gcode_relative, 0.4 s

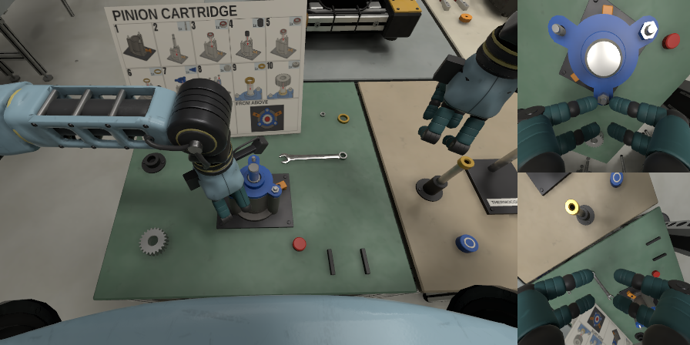R 371 -296 216, 1 1 -100, -86 51 0, 22, tips 19 -19 109, 19 19 109, -19 19 109, -19 -19 109. L 318 58 102, 0 0 -100, -87 -49 0, 12, tips 19 14 109, 19 -15 109, -19 -12 108, -19 12 108. Base. Camera 119 -3 544, 49 -1 -87, -3 -100 0

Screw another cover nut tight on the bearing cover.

T1 G91 G1 X0.0 Y0.0 Z0.0 A0.0 B0.0 C0.0 S21.2
T2 G91 G1 X-6.5 Y-13.1 Z0.5 A0.1 B0.0 C44.1 S11.6
T2 M100 (ring) 0.0 0.9 0.9
